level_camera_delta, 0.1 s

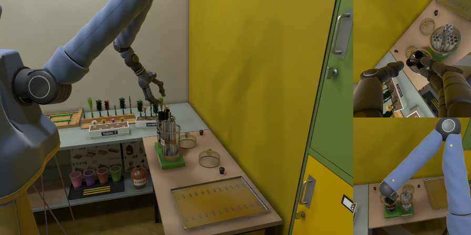R -106 483 1426, 52 84 13, -47 41 -78, 40, tips 0 -32 177, 15 31 178, -15 30 178. Base. Camera 1603, -1 39 92, 100 2 0

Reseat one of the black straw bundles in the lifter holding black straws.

R497519501479477488499t500500500i500500500m500500500 B500500500
